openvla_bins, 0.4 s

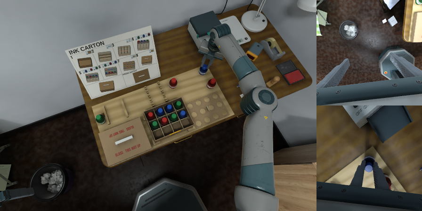R 267 -228 1052, -1 33 95, 92 37 -12, 24. L -495 323 618, -1 33 95, 88 -45 16, 128. Base. Camera 993, 1 -32 -95

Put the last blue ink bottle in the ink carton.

128 121 108 128 128 128 0 128 128 128 128 128 128 255 128 128 128
